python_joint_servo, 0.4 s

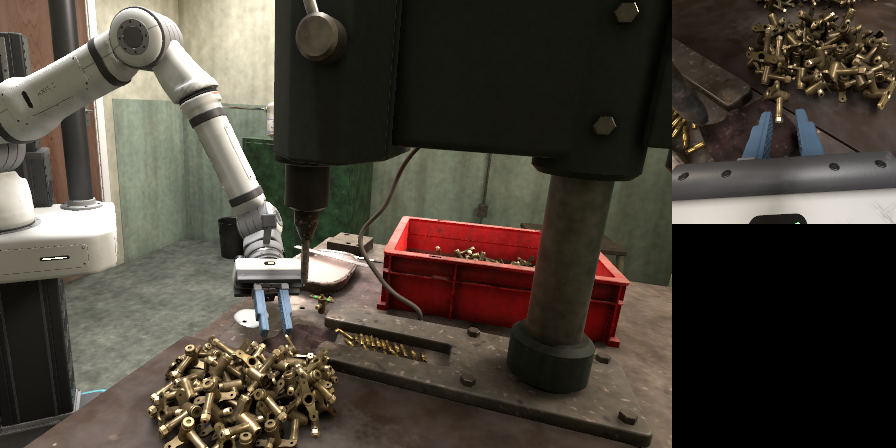R joints -58 55 98 85 -53 144, 538 439 29, 85 -13 -50, -11 -99 8, 25. Torso joints 451. Camera 1141 238 364, -87 43 -26, 43 90 5
arm.servo_j([-1.020, 0.961, 1.715, 1.478, -0.927, 2.509])
arm.gripper.move(0.025)
torso.move(0.451)

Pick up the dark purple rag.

arm.servo_j([-1.031, 0.998, 1.672, 1.474, -0.992, 2.582])
